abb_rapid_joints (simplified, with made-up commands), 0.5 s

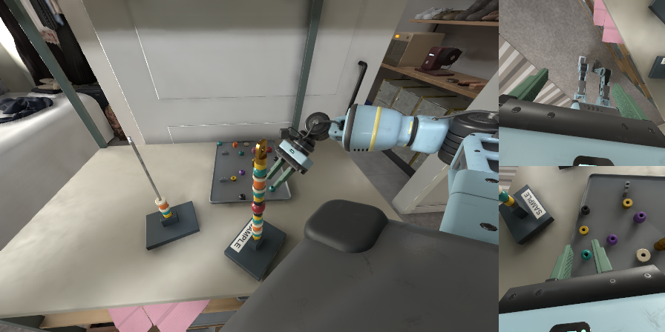R joints 100 90 -85 106 -51 60 -75, 430 -394 59, 18 66 -73, 96 -26 0, 33. L joints 154 48 -85 128 129 -99 84, 318 181 287, 0 0 -100, 0 -100 0, 110. Torso joints 393. Base. Head -43 40. Camera 181 -58 466, 56 -52 -65, -68 -73 0
T_ROB_R: MoveAbsJ [100.3,89.9,-85.0,105.5,-51.2,60.0,-74.7], v10, fine, tool0;
T_ROB_R: g_MoveTo 33.2;
T_ROB_L: MoveAbsJ [153.7,47.6,-85.3,127.9,128.6,-98.7,84.3], v10, fine, tool0;
T_ROB_L: g_MoveTo 110.0;
Set_torso [393.3];
Set_base [0.0,0.0,0.0];
Set_head [-42.8,40.3];

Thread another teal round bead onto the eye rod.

T_ROB_R: MoveAbsJ [99.4,89.5,-85.6,105.0,-51.2,59.1,-75.7], v20, fine, tool0;
T_ROB_L: MoveAbsJ [153.6,47.6,-85.3,127.8,128.6,-98.7,84.3], v10, fine, tool0;
Set_base [-0.1,0.0,0.0];
Set_head [-42.6,40.3];
